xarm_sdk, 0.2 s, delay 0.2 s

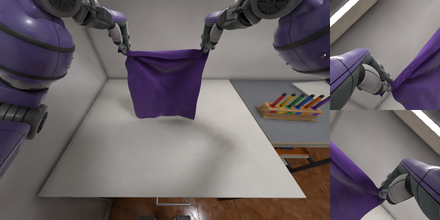R 573 -143 1180, 34 0 -94, 90 29 32, 0, tips 18 44 123, 22 55 127, 4 47 125, -13 47 121. L 574 140 1180, 34 0 -94, -90 30 -32, 0, tips 15 -39 125, 24 -51 126, 7 -51 125, -11 -43 56. Base. Head 0 49. Camera 158 0 1327, 66 0 -75, 0 -100 0
right.set_servo_cartesian([572.7, -143.3, 1179.7, 161.0, 5.8, 105.6])
right.set_gripper_position(0)
right.move_thumb(18.1, 44.4, 123.1)
right.move_index(21.6, 55.5, 126.8)
right.move_middle(4.3, 46.8, 125.3)
right.move_ring(-12.7, 47.3, 121.5)
left.set_servo_cartesian([573.8, 139.9, 1180.3, -161.1, 5.8, -106.3])
left.set_gripper_position(0)
left.move_thumb(14.5, -38.9, 125.1)
left.move_index(24.4, -51.0, 126.0)
left.move_middle(6.7, -51.0, 125.3)
left.move_ring(-10.7, -43.4, 55.5)
base.move(0.0, 0.0, 0.0)
head.move(0.1, 48.7)

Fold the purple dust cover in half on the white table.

right.set_servo_cartesian([571.8, -143.0, 1181.8, 161.0, 5.8, 105.7])
right.move_thumb(21.8, 84.4, 95.4)
right.move_index(18.6, 23.8, 109.7)
right.move_middle(6.1, 33.2, 116.2)
left.set_servo_cartesian([573.3, 139.9, 1182.6, -160.9, 5.8, -106.6])
left.move_thumb(22.5, -86.4, 95.4)
left.move_index(16.3, -26.1, 113.1)
left.move_middle(3.4, -29.5, 110.9)
left.move_ring(-10.8, -43.4, 55.5)
base.move(-0.1, 0.0, 0.0)
